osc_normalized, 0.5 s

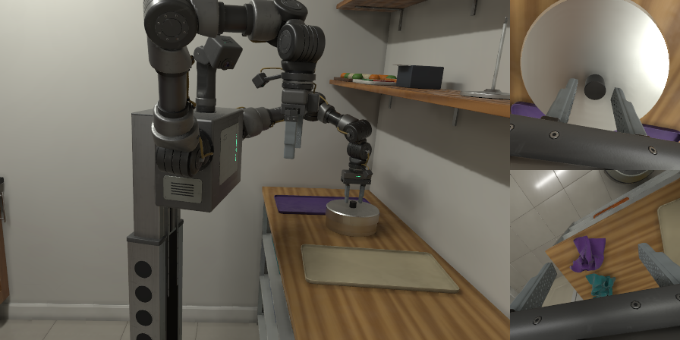R 378 -399 465, 0 0 -100, 0 100 0, 110. L 554 405 119, 0 0 -100, -97 -26 0, 46. Base. Camera 468 -1245 624, -19 95 -24, 98 21 5

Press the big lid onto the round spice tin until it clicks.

[0.000, 0.000, 0.000, 0.000, 0.000, 0.000, -1.00, -0.474, -0.142, 0.372, 0.000, 0.000, 0.000, 0.16, 0.000, 0.000, 0.000]
